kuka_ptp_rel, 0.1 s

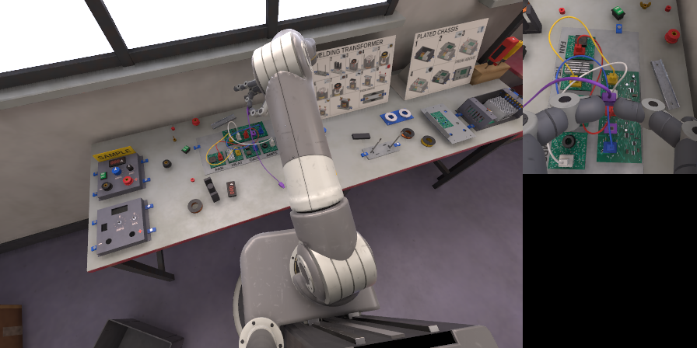R joints -12 58 -34 75 -76 -109 165, 687 104 183, -13 70 -70, 98 19 2, 7, tips 0 -17 158, 30 108 170, 0 13 160, -30 95 176. Torso joints 801. Base. Camera 6 147 853, 49 -7 -87, -13 -99 0

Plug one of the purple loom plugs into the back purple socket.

PTP_REL {A1 1.05, A2 2.41, A3 0.59, A4 -2.67, A5 0.29, A6 0.35, A7 0.04}
GRIP(0.0)
